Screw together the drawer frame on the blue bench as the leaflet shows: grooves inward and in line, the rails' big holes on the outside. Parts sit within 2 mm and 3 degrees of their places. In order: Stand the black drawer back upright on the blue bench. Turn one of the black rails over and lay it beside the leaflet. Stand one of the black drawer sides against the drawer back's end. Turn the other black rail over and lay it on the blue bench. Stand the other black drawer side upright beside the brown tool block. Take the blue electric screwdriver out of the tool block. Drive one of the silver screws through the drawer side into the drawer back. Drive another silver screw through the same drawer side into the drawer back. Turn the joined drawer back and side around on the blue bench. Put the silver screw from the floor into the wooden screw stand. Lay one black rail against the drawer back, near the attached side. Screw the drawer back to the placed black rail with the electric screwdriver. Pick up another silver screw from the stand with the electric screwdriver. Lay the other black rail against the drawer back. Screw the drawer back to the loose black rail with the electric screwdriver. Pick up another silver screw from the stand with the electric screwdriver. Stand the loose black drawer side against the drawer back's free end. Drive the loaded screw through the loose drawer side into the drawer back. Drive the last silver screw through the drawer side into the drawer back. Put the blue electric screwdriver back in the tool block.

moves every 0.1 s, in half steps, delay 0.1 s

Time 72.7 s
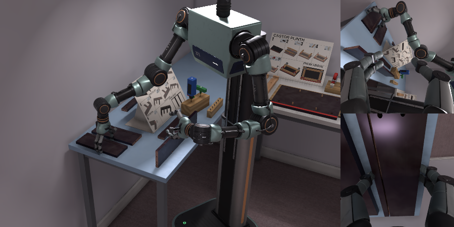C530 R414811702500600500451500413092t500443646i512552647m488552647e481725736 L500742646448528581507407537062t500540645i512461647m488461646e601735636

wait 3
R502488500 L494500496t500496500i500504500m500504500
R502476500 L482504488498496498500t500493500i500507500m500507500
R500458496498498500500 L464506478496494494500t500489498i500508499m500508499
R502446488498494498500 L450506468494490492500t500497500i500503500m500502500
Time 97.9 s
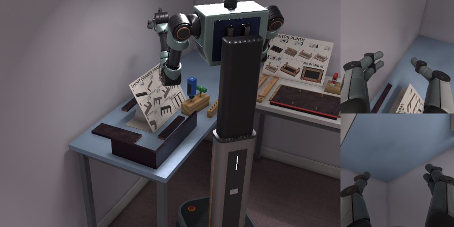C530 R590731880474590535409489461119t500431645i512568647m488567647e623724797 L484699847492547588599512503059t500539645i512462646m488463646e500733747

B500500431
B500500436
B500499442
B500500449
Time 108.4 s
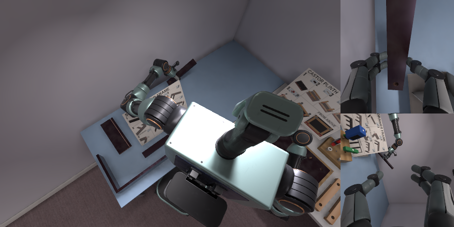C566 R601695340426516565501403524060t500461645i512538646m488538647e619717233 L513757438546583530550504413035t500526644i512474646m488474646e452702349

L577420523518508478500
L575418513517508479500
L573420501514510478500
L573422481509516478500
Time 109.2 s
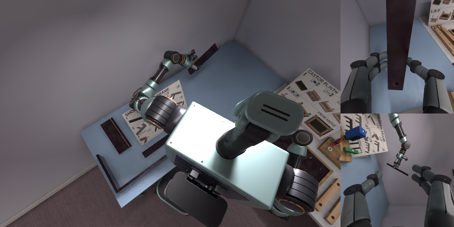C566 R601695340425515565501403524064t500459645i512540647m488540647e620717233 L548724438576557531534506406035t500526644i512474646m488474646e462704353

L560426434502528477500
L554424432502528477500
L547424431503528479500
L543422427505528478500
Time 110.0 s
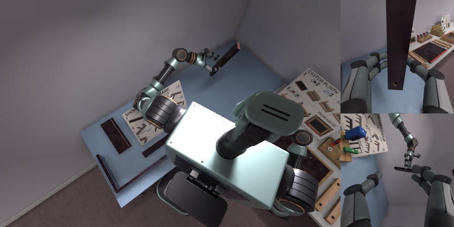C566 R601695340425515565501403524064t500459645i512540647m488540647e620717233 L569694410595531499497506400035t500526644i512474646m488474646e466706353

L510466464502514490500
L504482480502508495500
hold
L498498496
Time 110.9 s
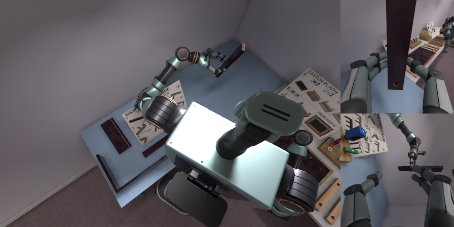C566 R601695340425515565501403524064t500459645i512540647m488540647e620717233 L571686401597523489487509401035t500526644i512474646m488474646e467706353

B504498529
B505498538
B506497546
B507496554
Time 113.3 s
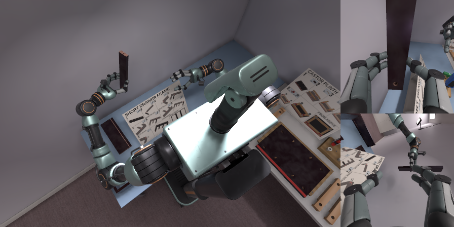C566 R505695377410515460479403511064t500459645i512540647m488540647e610717349 L438686377551523583583509446035t500526644i512474646m488474646e436706263

B503498525
B502499516
hold
hold
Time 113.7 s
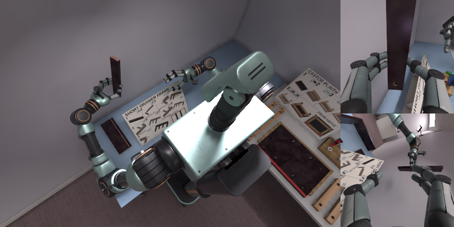C566 R499695376413515454478403510064t500459645i512540647m488540647e605717355 L431686371545523586587509452035t500526644i512474646m488474646e438706256

hold
R507494497 L514502498496502491500 B500500500
R509490496 L527508496491502480500
L547518491483504464500
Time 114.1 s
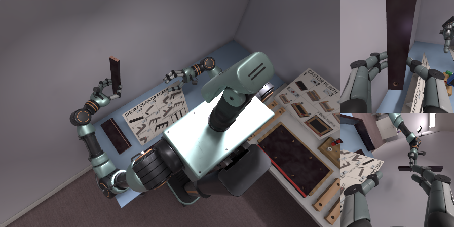C566 R499694375413515453478403510064t500459645i512540647m488540647e605716355 L432686370546523586587507452035t500526644i512474646m488474646e439707256

R505496497 L565524487475508452500
L576524484471510443500
L582524481466512438500
L584520480464512437500
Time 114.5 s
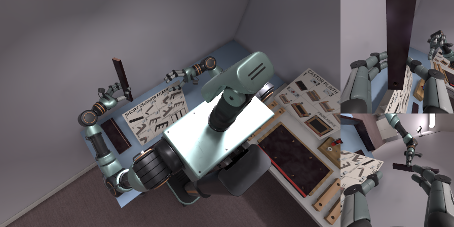C566 R499694375413515453478403510064t500459645i512540647m488540647e607716356 L444691368556520580582471450035t500526644i512474646m488474646e446711257

L581516479463514440500
L579514476463514440500
L579510471461516441500
L577504470460518444500
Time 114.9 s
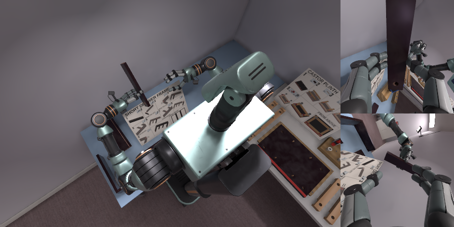C566 R499694375413515453478403510064t500459645i512540647m488540647e607716356 L461695364571511570554428457035t500526644i512474646m488474646e457717259

L576500469457520443500
L573498468456520445500
L569496467455522448500
L564492467457522452500
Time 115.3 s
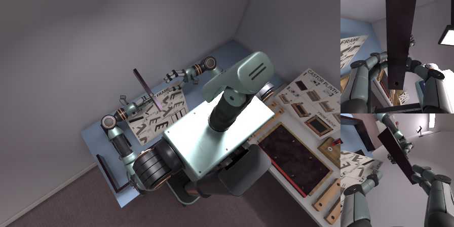C566 R499694375413515453478403510064t500459645i512540647m488540647e607716356 L476695357581499558515403478035t500526644i512474646m488474646e470721260

L556490469462522456500
L543490475471518467500
L527492483481512478500
L513496490
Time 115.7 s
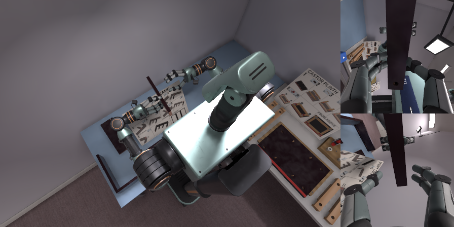C566 R500694375413515453478403510064t500459645i512540647m488540647e607716356 L488693351587487548483402506035t500526644i512474646m488474646e482723261

L504498494498502496500
hold
hold
hold
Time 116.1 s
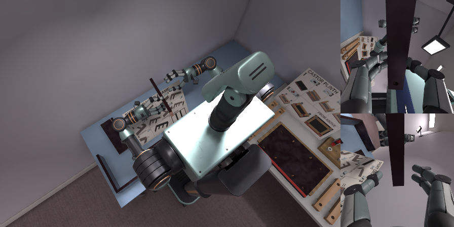C566 R499694375413515453478403510064t500459645i512540647m488540647e607716356 L490693350588485546478403510035t500526644i512474646m488474646e484723261

hold
hold
L500500496
hold
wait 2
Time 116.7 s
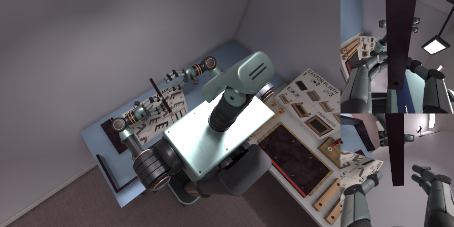C566 R499694375413515453478403510064t500459645i512540647m488540647e607716356 L490693350588485546478403510035t500526644i512474646m488474646e484723261

R495500494t500504500i500497500m500497500
R485500487t500514498i500489499m500489499
R471502481t500505500i500496500m500496500
R459504473t500499500i500501500m500500499 L498498496
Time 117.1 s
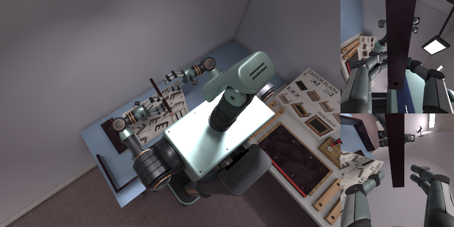C566 R498694374413515453478403510051t500466645i512534646m488535646e604717354 L490693350588485546478403510035t500526644i512474646m488474646e484723261

R452506469501500497500i500504500m500504500
R455506470
R467504478
R482502484
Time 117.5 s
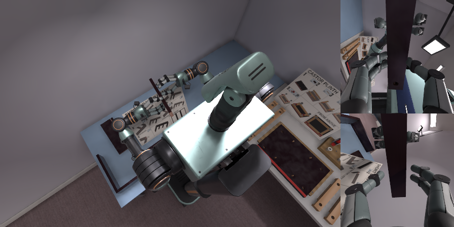C566 R488695369413516453477403510057t500463645i512537646m488537646e586722343 L489693350588485546478403510035t500526644i512474646m488474646e484723261

R492500493
hold
hold
Rt500504500i500496500m500496500
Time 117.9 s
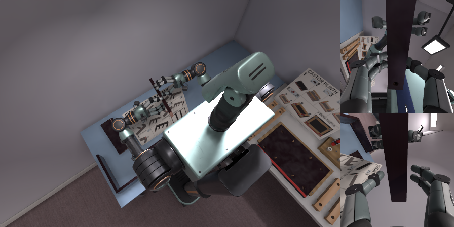C566 R486696368413516453477403510057t500462645i512537646m488537646e580723339 L490693350588485546478403510035t500526644i512474646m488474646e484723261

Rt500505500i500495500m500495500
hold
Rt500505500i500495500m500495500
Rt500505500i500495500m500495500
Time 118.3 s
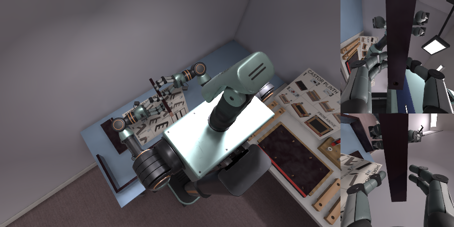C566 R486696368413516453477403510049t500467645i512533646m488533646e580723339 L490693350588485546478403510035t500526644i512474646m488474646e484723261

Ri500495500m500495500
Rt500505500i500495500m500495500
Rt500504500i500495500m500495500
Rt500499500i500499500m500500501
Rt500515495i500489497m500489497
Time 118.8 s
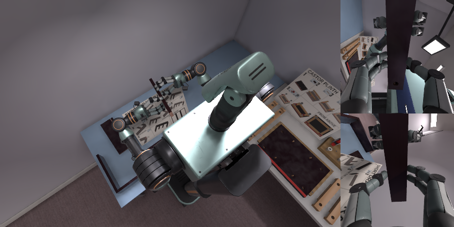C566 R486696368413516453477403510039t500471646i512528647m488528647e580723339 L490693350588485546478403510035t500526644i512474646m488474646e484723261

Rt500530487i500477492m500477492
Rt500540479i500468487m500468487
hold
Ri500468487m500468487 Lt500463482i500534485
hold
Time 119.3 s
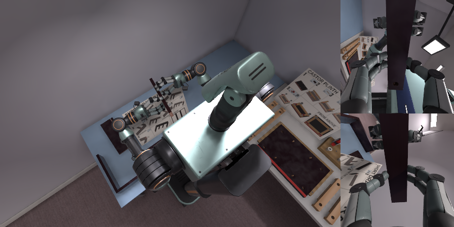C566 R486696368413516454477403510035t500474644i512526646m488526646e580723339 L490693350588485546478403510035t500526644i512474646m488474646e484723261

hold
Lt500480493i500518494m500518494
Lt500499500i500501500m500501500
Lt500501500i500499500m500499500
Lt500502500i500497500m500497500
Lt500503500i500497500m500497500
Lt500508500i500492500m500492500
Lt500512501i500490500m500490500
Lt500509501
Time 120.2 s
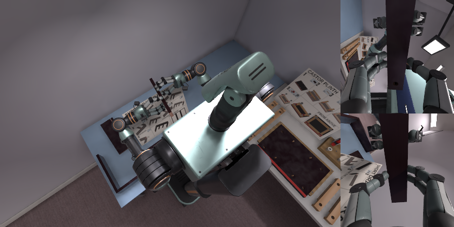C566 R486696368413516453477403509035t500474644i512526646m488526646e580723339 L490693350588485546478403510045t500531645i512469647m488469647e484723261

hold
Lt500501500
L497500495
L489502492
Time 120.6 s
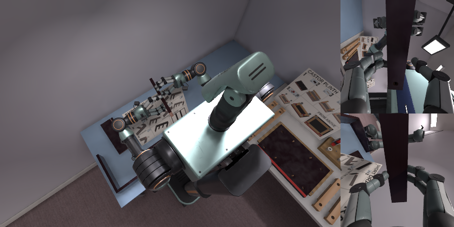C566 R486696368413516453477403509035t500474644i512526646m488526646e580723339 L490693350588485546478403510062t500540646i512461647m488461647e484723261

L475504485
R501500497 L460504477
R499508507499502494500 L451506470
R497518521498508486500 L448508469
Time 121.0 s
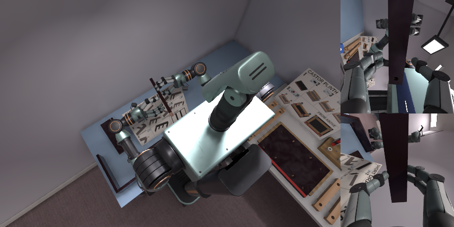C566 R486696368413516453477403509035t500474644i512526646m488526646e580723339 L485694347588485546478403510062t500540646i512461647m488461647e477722256

R496532542495514476500 L455506475
R497546563493522466500 L469504481
R500554580493528461500 L484502490
R504554589492532460500
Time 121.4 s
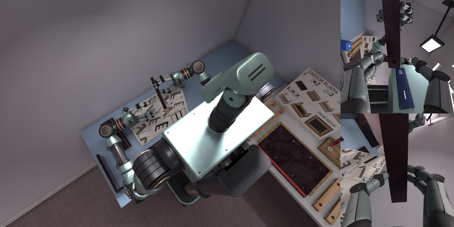C566 R485703376413529461462409515035t500474644i512526646m488526646e580722344 L475696342588485546478403510062t500540646i512461647m488461647e465719249

R510550591493534461500
R514546591494536463500
R519542595494540463500
R522534594494540468500
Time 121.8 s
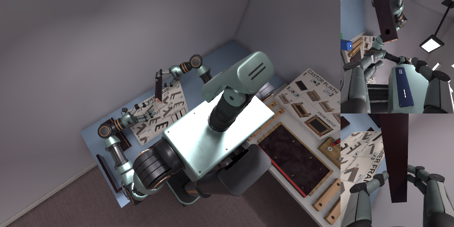C566 R486715396417552479444423531035t500474644i512526646m488526646e580721354 L474696342588485546478403510062t500540646i512461647m488461647e464718248

R527528595495542471500
R532522596498542472500
R539518597499544474500
R544512597500546476500
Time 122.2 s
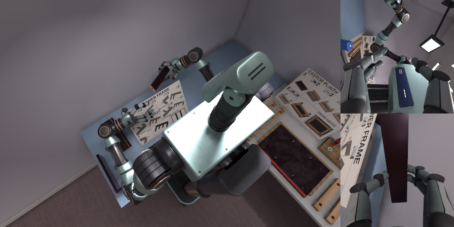C566 R491722417427569500441438551035t500474644i512526646m488526646e580718363 L474696342588485546478403510062t500540646i512461647m488461647e464718248

R546512593499548479500
R546514582498544481500
R550530567493542481500
R549552543487540482500
